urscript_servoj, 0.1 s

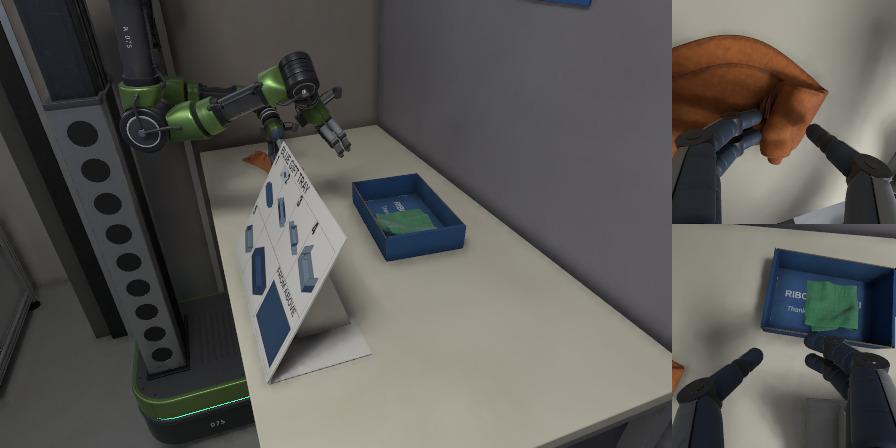R joints 15 -12 123 44 -99 66, 462 -224 201, 50 0 -87, 16 -98 9, 42, tips 0 -30 145, 12 29 147, -12 29 146. L joints -2 -16 96 62 -76 86, 364 70 37, 5 -35 -94, 14 -92 35, 46, tips 0 32 146, 12 -31 146, -12 -31 147. Torso joints 747. Base. Camera 156 -1223 625, 24 81 -53, 95 -30 -4
servoj([0.2543, -0.2137, 2.1497, 0.7660, -1.7236, 1.1560]) # right
rq_move(170) # right
set_thumb([0.000, -0.030, 0.145]) # right
set_index([0.012, 0.029, 0.147]) # right
set_middle([-0.012, 0.029, 0.146]) # right
servoj([-0.0273, -0.2834, 1.6766, 1.0836, -1.3319, 1.5018]) # left
rq_move(163) # left
set_thumb([0.000, 0.032, 0.146]) # left
set_index([0.012, -0.031, 0.146]) # left
set_middle([-0.012, -0.031, 0.147]) # left
set_torso([0.747])
set_base([0.000, 0.000, 0.0000])

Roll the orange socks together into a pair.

rq_move(168) # right
set_thumb([0.000, -0.031, 0.146]) # right
set_middle([-0.012, 0.030, 0.147]) # right
servoj([-0.1102, -0.2802, 1.7084, 0.9848, -1.2751, 1.5973]) # left
rq_move(162) # left
set_base([0.000, 0.000, 0.0001])
